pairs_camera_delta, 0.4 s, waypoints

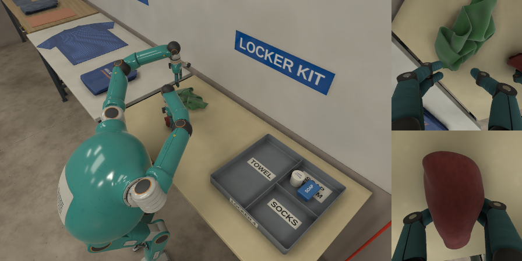R -138 -40 1494, 3 70 71, 42 64 -65, 14, tips 0 -18 141, 12 14 143, -12 13 143. L -105 -299 1549, 5 58 81, -4 81 -58, 51, tips 0 35 145, 12 -33 146, -12 -33 146. Base. Camera 1856, -3 -70 -72

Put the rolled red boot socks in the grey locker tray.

R: position x=+3 y=-51 z=-61 grip=+3 thumb thumb_x=+0 thumb_y=-3 thumb_z=+3 index index_x=+0 index_y=-1 index_z=+2 middle middle_x=+0 middle_y=-1 middle_z=+2 | L: position x=+0 y=+0 z=+0 grip=-1 thumb thumb_x=+0 thumb_y=+0 thumb_z=+0 index index_x=+0 index_y=-1 index_z=+0 middle middle_x=+0 middle_y=+0 middle_z=+0 | base forward=+0 left=+0 turn_left=+0.0
